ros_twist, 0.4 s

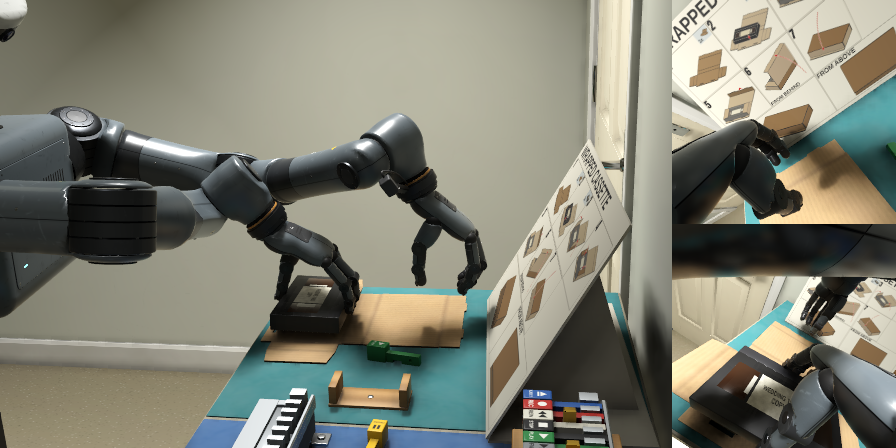R 518 85 40, -1 17 -99, 100 -5 -2, 96, tips 17 -11 122, 29 105 124, 6 105 125, -18 105 121. L 717 67 70, -18 -1 -98, -98 -3 18, 46, tips 17 -15 124, 26 -78 124, 6 -78 125, -15 -78 121. Camera 755 -1203 560, -15 94 -30, 99 14 -5

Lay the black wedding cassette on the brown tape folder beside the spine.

right_twist: {linear: {x: 0.003, y: -0.005, z: -0.003}, angular: {x: 0.08, y: -0.04, z: -0.03}}
right_gripper: {position: 0.085}
right_thumb: {thumb_x: 0.000, thumb_y: 0.000, thumb_z: 0.000}
right_index: {index_x: 0.000, index_y: -0.002, index_z: 0.002}
right_middle: {middle_x: 0.000, middle_y: 0.000, middle_z: 0.000}
right_ring: {ring_x: 0.000, ring_y: 0.000, ring_z: 0.000}
left_twist: {linear: {x: 0.006, y: 0.001, z: -0.019}, angular: {x: 0.00, y: 0.00, z: 0.00}}
left_gripper: {position: 0.046}
left_thumb: {thumb_x: 0.000, thumb_y: 0.000, thumb_z: 0.000}
left_index: {index_x: 0.000, index_y: 0.000, index_z: 0.000}
left_middle: {middle_x: 0.000, middle_y: 0.000, middle_z: 0.000}
left_ring: {ring_x: 0.000, ring_y: 0.000, ring_z: 0.000}
